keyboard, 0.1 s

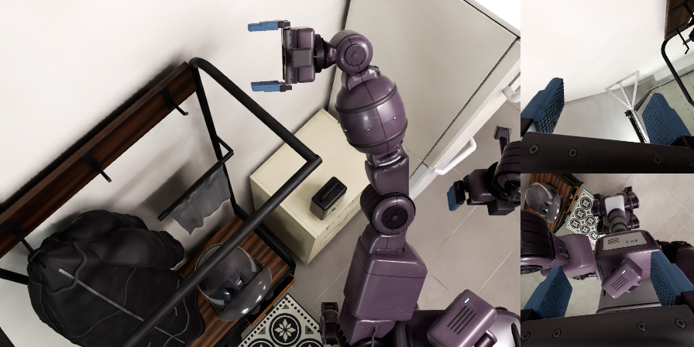R 394 890 272, 0 100 0, 100 0 0, 94. L -32 734 498, -99 -7 -10, 3 67 -74, 94. Camera 1983, -3 94 35, 100 3 0

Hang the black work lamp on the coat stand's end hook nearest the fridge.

L> a1 w1 j1
